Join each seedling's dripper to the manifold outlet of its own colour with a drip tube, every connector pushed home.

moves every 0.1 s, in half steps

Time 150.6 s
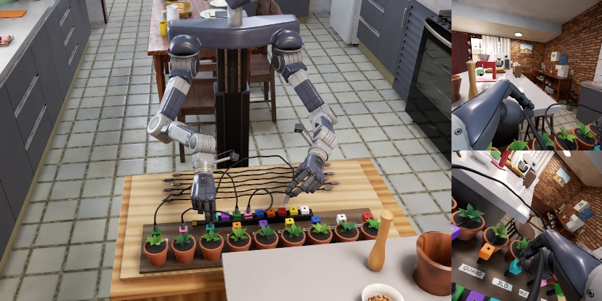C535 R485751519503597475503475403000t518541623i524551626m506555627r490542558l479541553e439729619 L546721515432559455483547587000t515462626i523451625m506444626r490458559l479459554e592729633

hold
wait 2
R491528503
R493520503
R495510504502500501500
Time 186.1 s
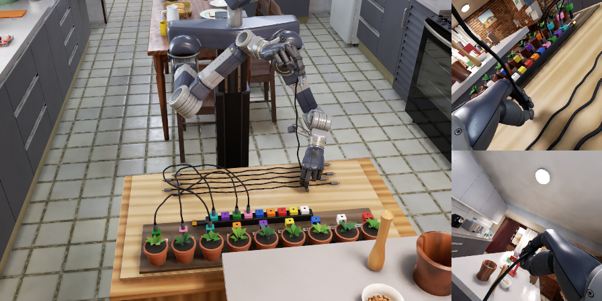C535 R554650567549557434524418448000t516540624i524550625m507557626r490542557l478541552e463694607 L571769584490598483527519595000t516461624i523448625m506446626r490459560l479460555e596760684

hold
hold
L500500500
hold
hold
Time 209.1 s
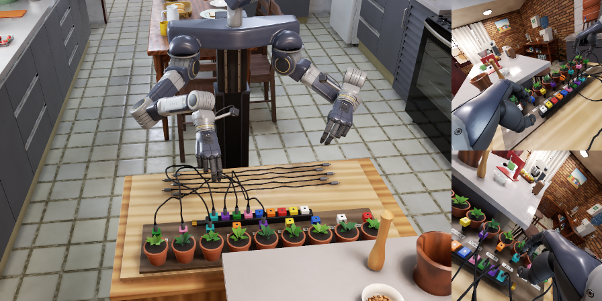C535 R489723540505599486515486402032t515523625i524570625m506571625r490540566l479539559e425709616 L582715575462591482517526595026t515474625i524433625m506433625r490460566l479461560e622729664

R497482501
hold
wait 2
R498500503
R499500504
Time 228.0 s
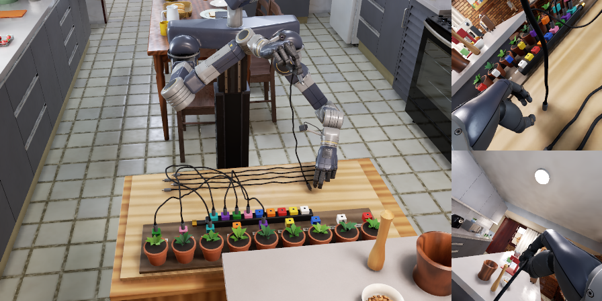C535 R554650570550557434524418448000t514535625i523545624m507553626r490542560l478541554e457686607 L584768584496600497525504597025t515473624i524433626m507432626r490460566l479461560e608751679

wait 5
R496498502 L499498502
hold
hold
L499498502
hold
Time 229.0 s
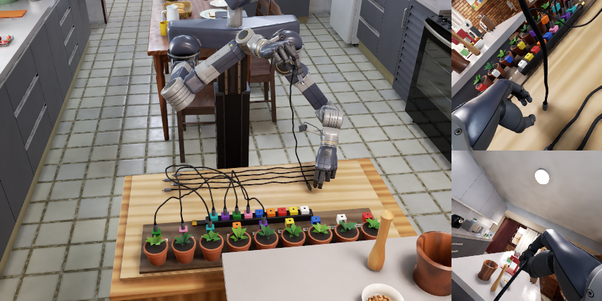C535 R554650570550557434524418448000t514535625i523545624m507553626r490542560l478541554e457686607 L584768584496600497525504597025t515473624i524433626m507432626r490460566l479461560e608751679

L498498503499500497500
L492498504499502494500
L486496507497502493500
L477496509495502489500
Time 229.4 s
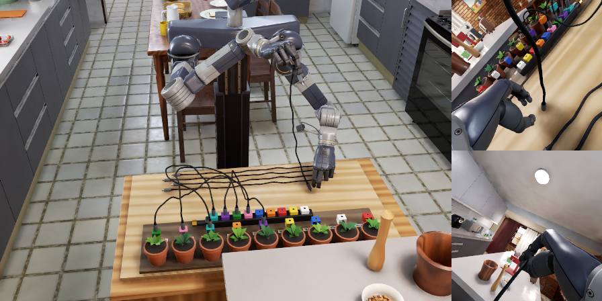C535 R554650570550557434524418448000t514535625i523545624m507553626r490542560l478541554e457686607 L583768585499600496526504597025t515473624i524433626m507432626r490460566l479461560e608751680

L473496511494504484500
L476496510496504485500
L483496508497502491500
L489498505
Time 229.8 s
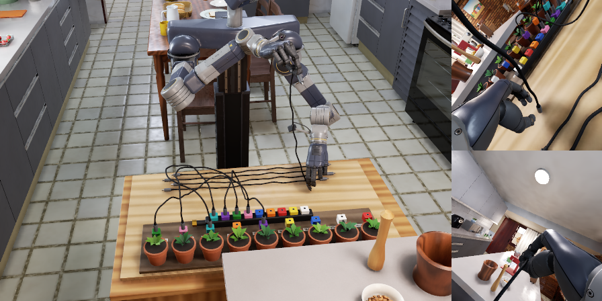C535 R554650570550557434524418448000t514535625i523545624m507553626r490542560l478541554e457686607 L578767586509599492528505596025t515473624i524433626m507432626r490460566l479461560e607752680

L496498502498500499500
hold
L499498502
L496500502
L495502504496500502500
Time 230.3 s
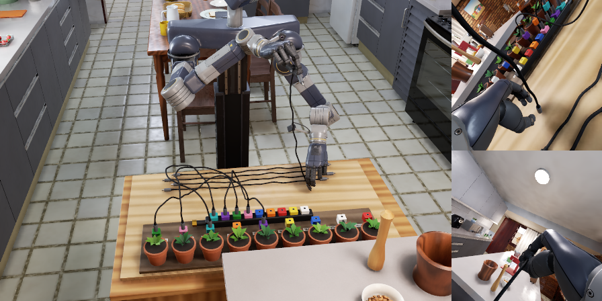C535 R554650570550557434524418448000t514535625i523545624m507553626r490542560l478541554e457686607 L578767586509599491528506596025t515473624i524433626m507432626r490460566l479461560e606752680

L494504505492502504500
L490506508486504510500
L486508510484504513500i499502499m499501499
L483506510485504512500t500499500i499501499
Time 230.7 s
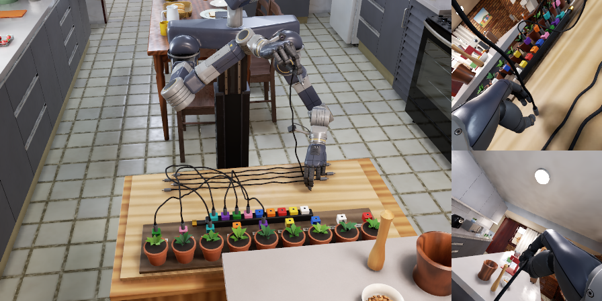C535 R554650570550557434524418448000t514535625i523545624m507553626r490542560l478541554e457686607 L576769587503598483529516594025t515473624i524433626m507433625r490460566l479461560e601757687

L482504509488502507500t500501500i500501500
L484504506t501496500i500502500m500502500l500500499
R496500502 L488502504499500502500t500499500i500501500l501500500
Lt500496500i500501500m500501500
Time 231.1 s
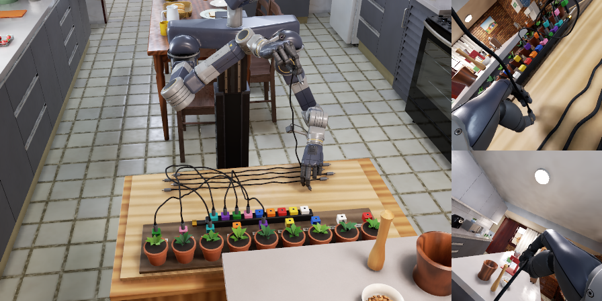C535 R554650570550557434524418448000t514535625i523545624m507553626r490542560l478541554e457687607 L573770588499597477530522593021t515471624i524435625m506435625r490460566l479461559e595760691

Lt500501500i500499500l500500501
Lt500497500i500503500m500503500
Lt500496500i500505500m500504500
hold
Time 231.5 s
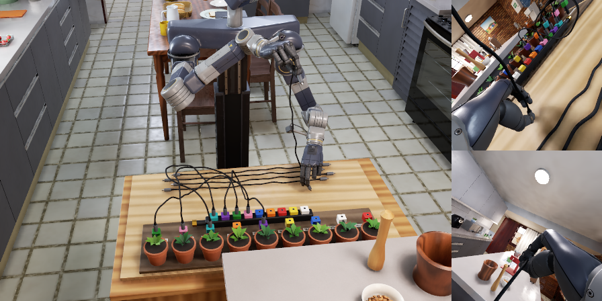C535 R554650570550557434524418448000t514535625i523545624m507553626r490542560l478541554e457687607 L573770588499597478530522593016t515469624i524438625m506437625r490460566l479461560e595760691

Lt500496500i500505500m500504500
Lt500497500i500505500m500504500
Lt500497500i500505500m500504500
Lt500496500i500505500m500504500
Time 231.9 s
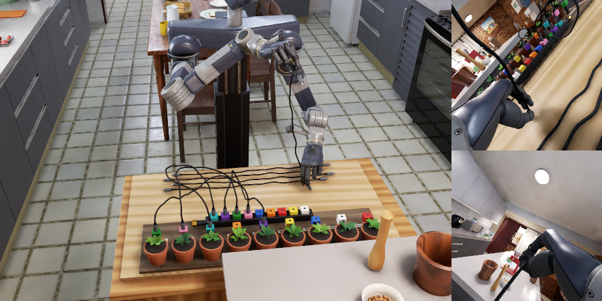C535 R554650570550557434524418448000t514535625i523545624m507553626r490542560l478541554e457687607 L573770588499597478530522593006t515464624i524444625m506442625r490460566l479461560e595760691

Lt500496500i500505500m500504500
Lt500496500i500504500m500504500
Lt500501500i500506499m500499500
Lt500498499i500503499m500500499
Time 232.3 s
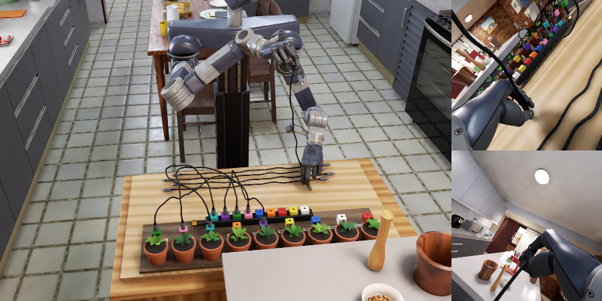C535 R554650570550557434524418448000t514535625i523545624m507553626r490542560l478541554e457687607 L573770588499597478530522593001t515463625i524449626m506445625r490460566l479461560e595760691

Lt500493498i499503499m500503499r500500499l500500499
Lt500490498i499502499m500504499r500500497l501500497
Lt500494498i499501499
Lt500495499m500503499r500500497l501500497
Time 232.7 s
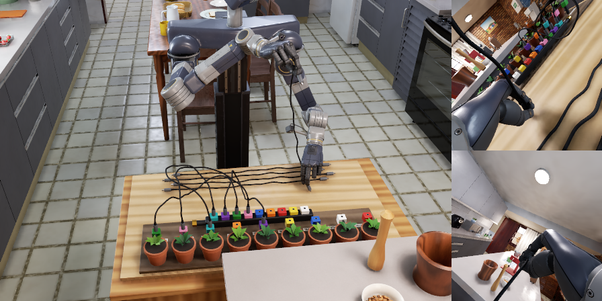C535 R554650570550557434524418448000t514535625i523545624m507553626r490542560l478541554e457687607 L573770588499597478530522593000t515461625i524451625m506444626r490460563l479461558e595760691

hold
Li500501500r500499498l500499498
hold
hold
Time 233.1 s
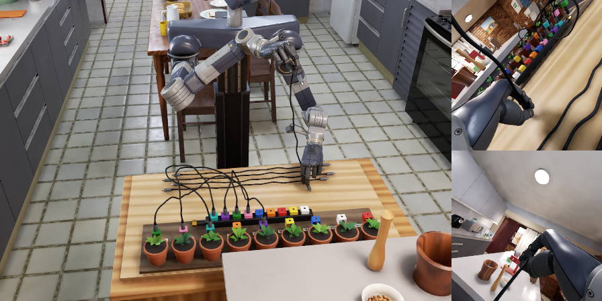C535 R554650570550557434524418448000t514535625i523545624m507554626r490542560l478541554e457687607 L573770588499597478530522593000t515461625i524450625m506444626r491459561l479460555e595760691

hold
R484510502502500501500 L498488503
R470522501505502503500 L499474502e525486488
R448542501509506504500 L504450498
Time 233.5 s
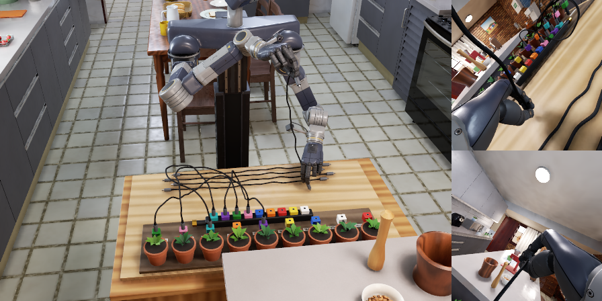C535 R551652570549558435524419446000t514535625i523545624m507554626r490542560l478541554e454688607 L573767588499597478530522593000t515461625i524450625m506444626r491459561l479460555e597759690

R431558502513508506500 L513428495499498502500
R421568499514508507500e435538507 L523410491498494503500
R418570500515508506500e433534513 L532402488498492503500
R418570500517508507500t501509498l501499500 L536400486498492503500
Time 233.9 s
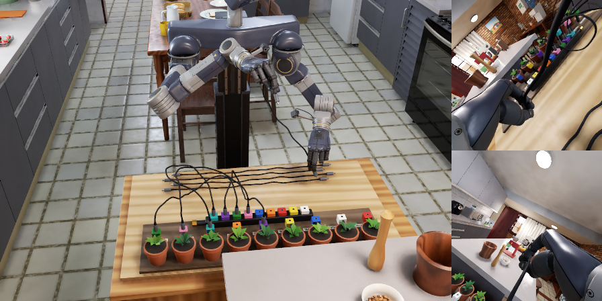C535 R535667570542567438524426437000t514535625i523545624m507554626r490542560l478541554e441696609 L578749586498597476526523594000t515461625i524450625m506444626r491459561l479460555e609751681

R418570500516508508500m499495498 L537400484497492505500
R418570500516508508500t501510497i500499500r500500499l500500499 L538402483498492506500
R421570499517508507500t501511497m499494498e438542530 L540400484498490503500e546432457
R421570499517508507500r499501498l500501498e438540535 L539400485498490503500e541428460
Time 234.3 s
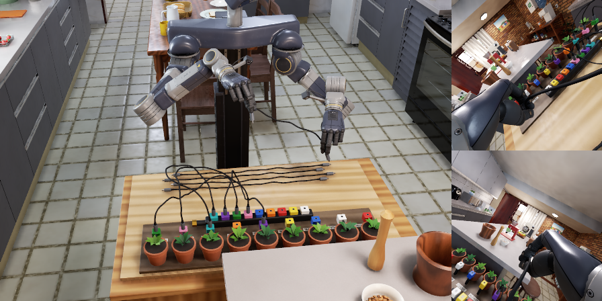C535 R517683569535576445524436427000t515537625i523546624m506554626r490542559l478540554e428706614 L587728582496597475519526595000t515461625i524450625m506444626r491459561l479460555e619737671

R419572498516508508500t501509498i500499500e441542540 L537400484497492505500e533430462
R421568495516508508500e447542542 L535404480497492505500e526432462
R426562488517508507500t501509497i499498499m500494497e456536540 L531414473498492503500
R438546467514508507500t501510497i499498499e468522529 L515438452498492503500
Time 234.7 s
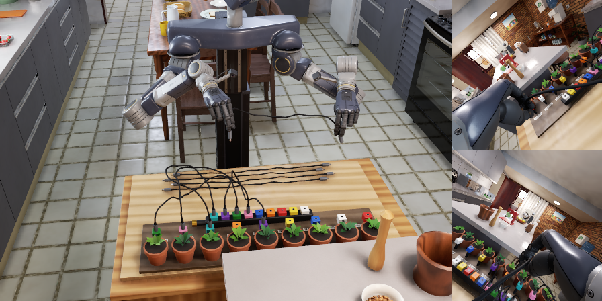C535 R500698568528584453522447418000t515537625i523545624m506554627r490543558l478541552e416715623 L595707577495596473512528595000t515461625i524450625m506444626r491459561l479460555e625722663

R452530443513508506500e485502512 L502464429498492503500
R465514423513506506500e503484492 L491486409498494503500
R471504410511506505500e511476483 L482500398498494503500t500494498i499502499m500504498
R475502408509506504500e516474480 L478506393498494503500m500505498r499499499l500500499
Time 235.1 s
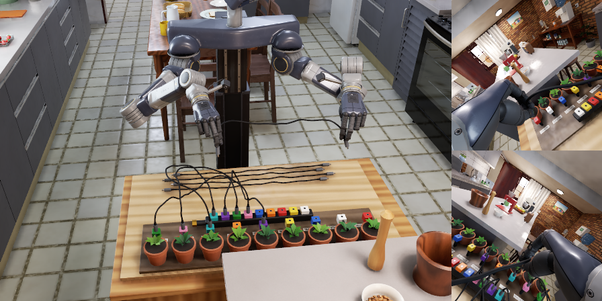C535 R491703552521589460520456413000t514536625i523545624m506554627r490543558l478541552e415713623 L593703558493596472507529596000t515461625i524451625m506444626r491459561l479460555e621713651

R474502410511506505500t501511497m500493497 L477506395496494502500t500493497i499503499
R473500412511506505500 L478504398497494501500t500492497r500499498l500500498
R475500413509506504500r500500499 L478504398497494501500
R480504416509506504500 L477508402496494502500m499505498r500499498l500499499
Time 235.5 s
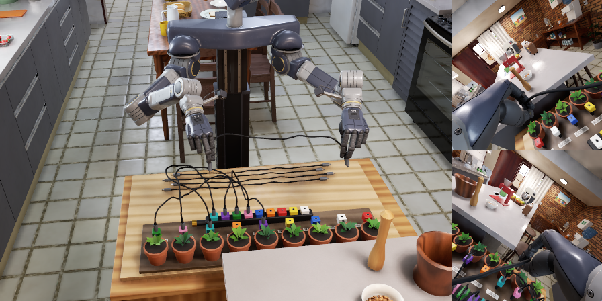C535 R486704532517593467518465408000t514536625i523545624m507554627r490542558l478541552e421706618 L589704534492595471502529596000t515461624i523451625m507444626r490458559l478460553e611707637

R493510425509506501500e546470471 L476512411494496505500l500499499
R522526450509506497500e549484475 L474518439493500510500
R550540476510506492500e550504481 L472522466492502516500
R573552496511506488500e549518485 L470530487491504520500
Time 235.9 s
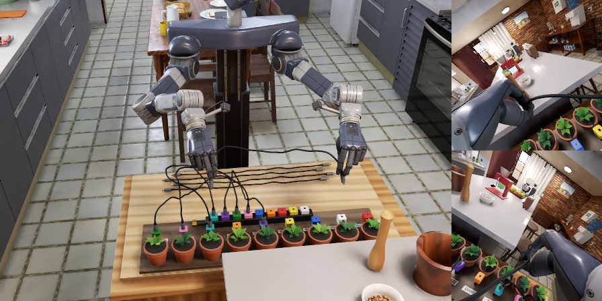C535 R489710520517595475513472405000t514536625i523545624m507554627r490542557l478541552e431703613 L582707519485593467499533594000t515461624i523451625m506444626r490457558l478459552e602705629

R578560507510506485500e543526490 L467530499490508522500
R562574508510504485500 L464532502489508524500
R538584504509504487500 L466532501490506525500
R518588502507504490500 L464532500491508523500
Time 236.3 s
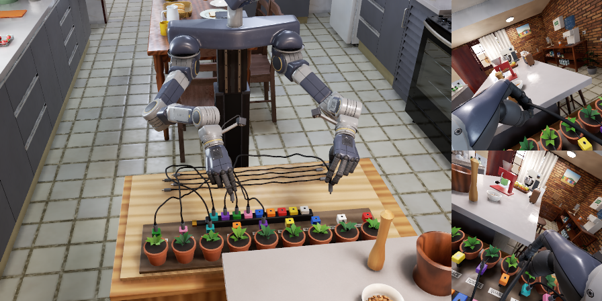C535 R502724521526595481508478403000t514536625i523545624m507554627r490542557l478541552e438711612 L576713519469587463498539592000t515461624i523452625m506444626r490457558l478459552e600716631

R503584502506502492500 L461532500490508522500e487540508
R498570503 L463532501490506522500
R497552505 L467528502493506522500
R498534503 L474520502493506517500
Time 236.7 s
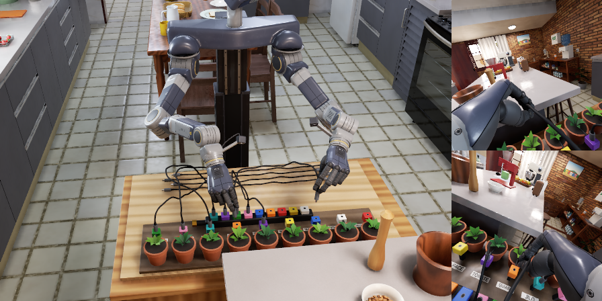C535 R504742521530594484506481402000t514536625i523545624m507554627r490542557l478541552e438720615 L566721518451577459495545589000t515461624i523452625m506444626r490457558l478459552e598725634

R499522502 L484514502495504511500
R499510502
hold
hold
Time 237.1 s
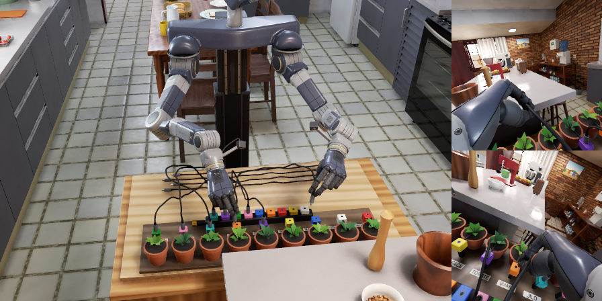C535 R504745521530594484506481402000t514536625i523545624m507554627r490542557l478541552e438721615 L564723517447574458495547588000t515461624i523452625m506444626r490457558l478459552e596727634

hold
L498498503
L498498503
R501496503 L497498505
Re499492497
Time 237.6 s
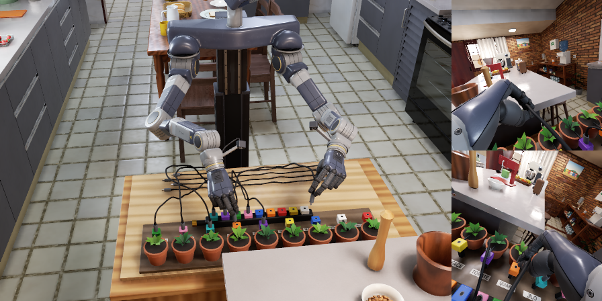C535 R504745521530594484506481402000t514536625i523545624m507554627r490542557l478541552e438721615 L564723517447574458495547588000t515461624i523452625m506444626r490457558l478459552e596727634

R501498503
hold
hold
R503500502504500501500
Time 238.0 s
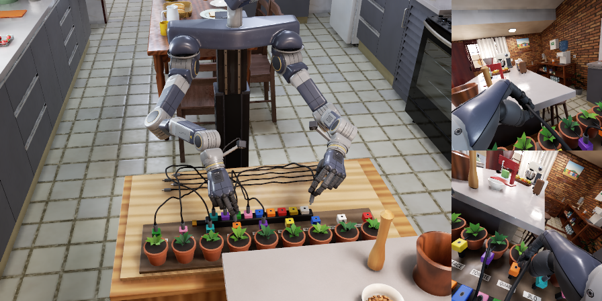C535 R504745521530594484506481402000t514536625i523545624m507554627r490542557l478541552e438720615 L564723518447574458495547588000t515461624i523452625m506444626r490457558l478459552e596727634

R504500501508500503500
R507500500508500503500
R506504502508500503500
R503506502
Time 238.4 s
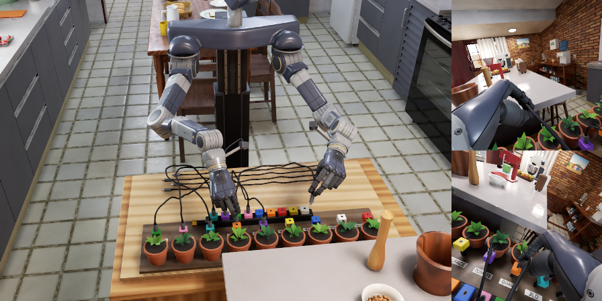C535 R505745521528595489506486401000t514536625i523545624m507554627r490542557l478541552e441718613 L564723518447574458495547588000t515461624i523452625m506444626r490457558l478459552e596727634

R501504503502500501500
R498504503
R498504503
R499504502
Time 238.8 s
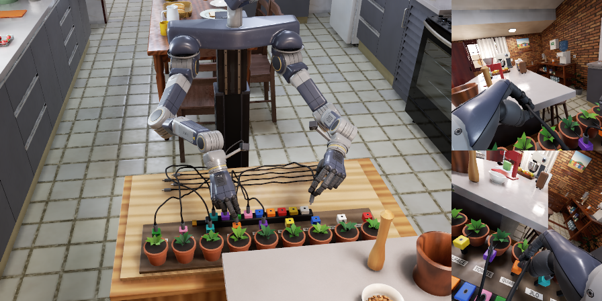C535 R505747521528596490506488401000t514536625i523545624m507554627r490542557l478541552e441718613 L564723518447574458495547588000t515461624i523452625m506444626r490457558l478459552e596727634

R501506503
R501508503
R498510503
R498510503
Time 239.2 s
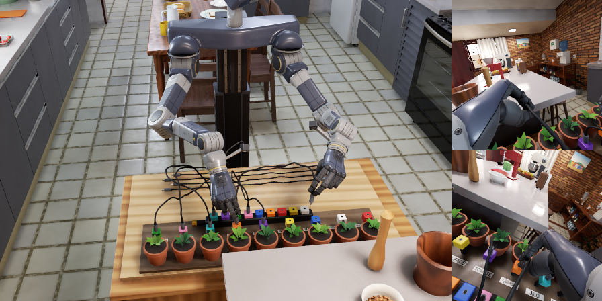C535 R505748521528596490506488401000t514536625i523545624m507554627r490542557l478541552e442719613 L564723518447574458495547588000t515461624i523452625m506444626r490457558l478459552e596727634

R499510504501500503500
R504510505495500514500
R508512506488500525500
R512514508483500532500
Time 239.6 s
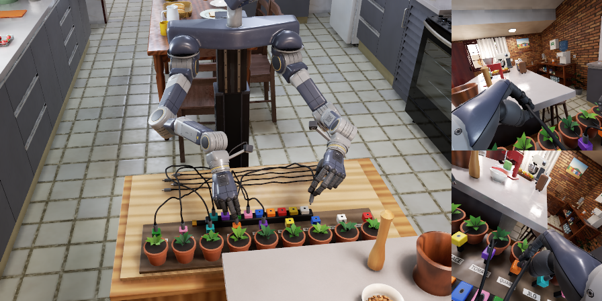C535 R506748521519597485508483402000t514537625i523545624m507554627r490542557l478541552e442718613 L564723518447574458495547588000t515461624i523452625m506444626r490457558l478459552e596727634

R510516507486500531500
R504514505491500520500
R499512502
hold
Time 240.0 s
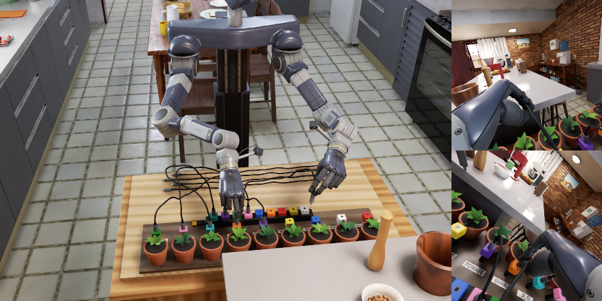C535 R507749521504597477511477403000t514537625i523545624m507554627r490542557l478541552e445718612 L564723518447574458495547588000t515461624i523452625m506444626r490457558l478459552e596727634

hold
hold
hold
hold
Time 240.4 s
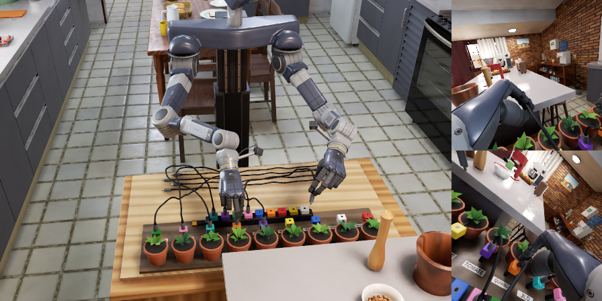C535 R507749521504597477511477403000t514537625i523545624m507554627r490542557l478541552e445717612 L564723518447574458495547588000t515461624i523452625m506444626r490457558l478459552e596727634

R494512501t501512496i499498499
R493514500t502513496m498492496l500500499
R494518498t502514496i499497499r500501499
R494524498l500501499
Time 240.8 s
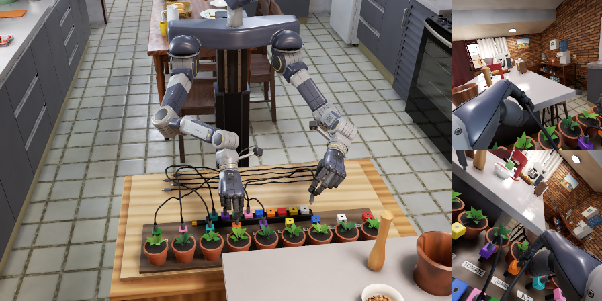C535 R507749521505597477511476403000t514538625i523545624m506554627r490543557l478541551e445718612 L564722518447574458495547588000t515461624i523452625m506444626r490457558l478459552e596727634

R493530500e502504501
R493536500
R493538500
R493540500504502501500
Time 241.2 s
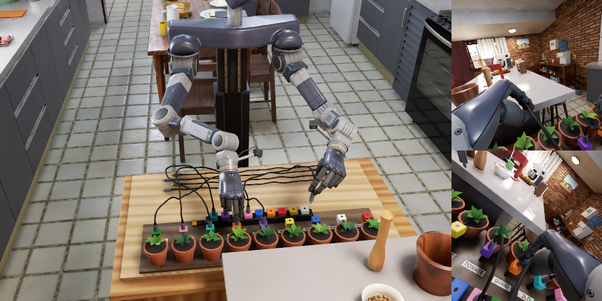C535 R507751521504597476511476404000t515540624i524547624m506555627r490543556l478542551e445718613 L564722518447573458495547588000t515461624i523452625m506444626r490457558l478459552e596727634

hold
hold
hold
R494528501 L494502501501500498500
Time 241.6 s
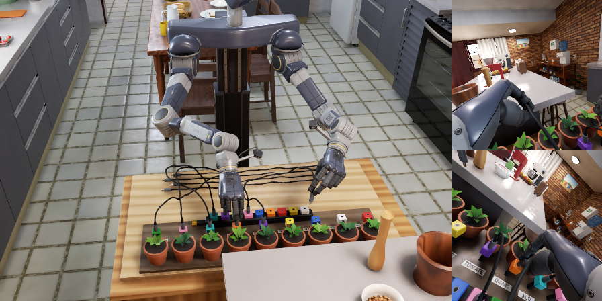C535 R507751521505597476511476404000t515540624i524547624m506555627r490543556l478542551e445718613 L564722518447574458495547588000t515461624i523452625m506444626r490457558l478459552e596727634

R494522501 L488502507502498497500
R495510504502500501500 L481502514503498495500
R497500505500500500500t501510497r500500499 L474502521507496493500
R497496505t501507497i499499499m500493496r500499501l500499501 L464504531510496490500
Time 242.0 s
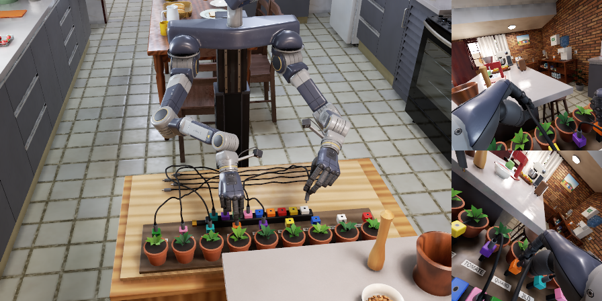C535 R507750521504597477511476403000t515540625i524546624m506555627r490543556l478542551e444718613 L560724521451578460495543590000t515461624i523452625m506444626r490457558l478459552e597728635

R495492507t500502499i501504501m500497498r500498506l501498505 L456504540509494487500
R493490507t500491500i501515501m501508498r500499506 L452502545509494487500
R489488505t500499500i501510501m501501498r500499504 L452502545509494487500
R482482502t500491500i500517499m501509499r500500502l500500502 L451504544512494486500e496496495
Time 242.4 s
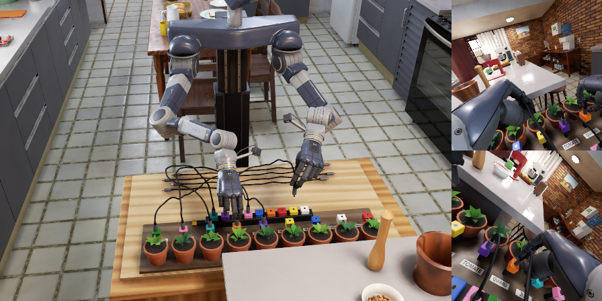C535 R506749522505597477511476403007t515535624i524556626m506559625r490541562l479540556e443718613 L552725529460584462494539592000t515461624i523452625m506444626r490457558l478459552e597730637

R474474499503500499500t500497500i499509499m500502500r500500502 L450506541512494486500e495490489
R475458498507500500500t500490500i498515498m500509500r500500502l500500502 L451506539510492485500
R481442496512500501500t500496500i500503500m500503500r500500502 L453508541512492486500
R486428500512500501500t500494500i500503501m500506500l500500502e510444482 L460512538511492488500
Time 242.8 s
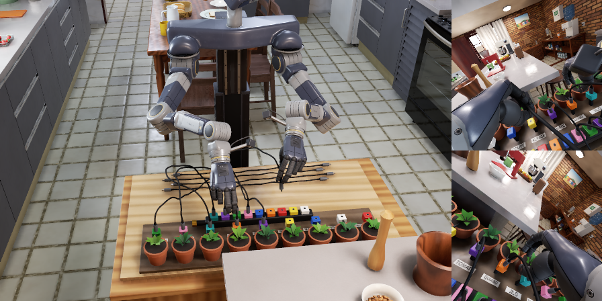C535 R501740521504598482511481402025t515528624i523570624m507566625r490541564l478540558e441713612 L542727538471590468492531595000t515461624i523452625m506444626r490457558l478459552e595729635

R486422503509500501500t500495500i501500501m500505500r500499501 L466520532508492491500
R481422506506498499500r500499501 L474530524509490494500
R473428515502496497500m500502500l501499500 L482540516508490498500
R456444536500494493500l501499500 L490546510507490500500
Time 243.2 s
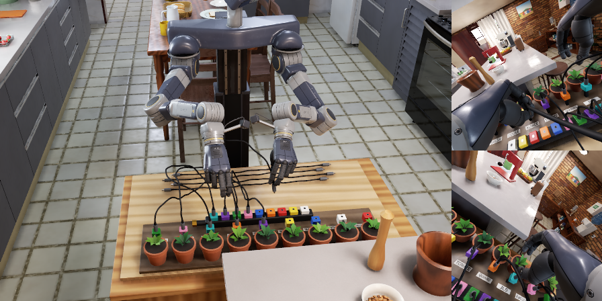C535 R496723523506599486513485402032t515523624i524570625m507571625r490540566l479539559e440704610 L536735543477593472486525596000t515461624i523452625m506444626r490457558l478459552e591731634

R443464555498490489500t500501500i500499500m500499500 L495548507506488502500
R430480571498486484500e407538543 L498544503505488503500
R426486580500484483500i499500500m500501500 L499538502503490502500
R424488584498484482500t501505499i499498500m500498500 L499532502503492502500
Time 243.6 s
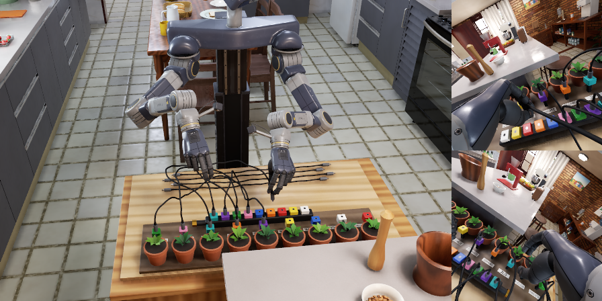C535 R481718538519597486521482404031t515524624i524569625m507570625r490540566l479539559e421710619 L535744543478594474478522595000t515461624i523452625m506444626r490457558l478459552e589736636

R427490583498484482500t500501500i500501500m499500500 L501528503503494502500
R427492583500484483500t500504500i500498500m500498500r500500499e437550571 L503524502501494503500e499506504
R428490581500484483500t500499500m500498500r500500501e446544572 L502522501501496503500
R430490578500486483500t500503500r500500499e459544571 L501518503502496501500
